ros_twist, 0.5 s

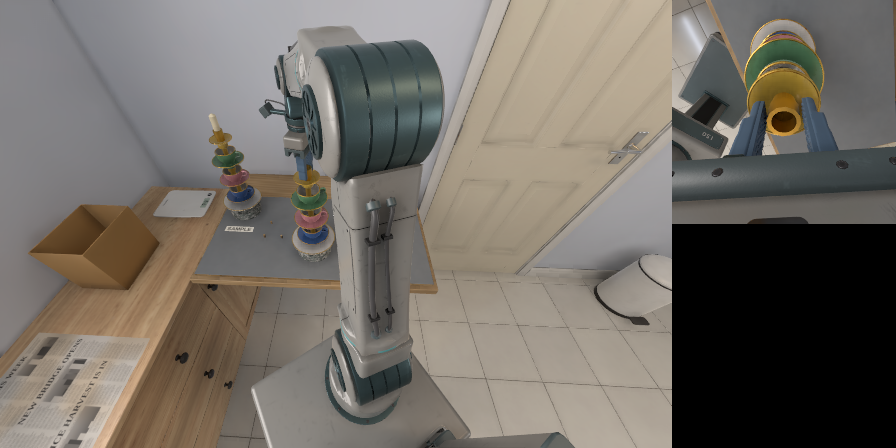R 493 -100 1173, 1 0 -100, 68 -73 0, 32. Base. Head -31 48. Camera -9 110 1554, 58 -35 -74, -52 -86 0

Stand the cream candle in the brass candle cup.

twist: {linear: {x: -0.029, y: -0.031, z: 0.032}, angular: {x: 0.00, y: 0.00, z: -0.01}}
gripper: {position: 0.037}
cmd_vel: {linear: {x: 0.000, y: 0.000}, angular: {z: 0.000}}
head: {pan: 0.00, tilt: 0.00}
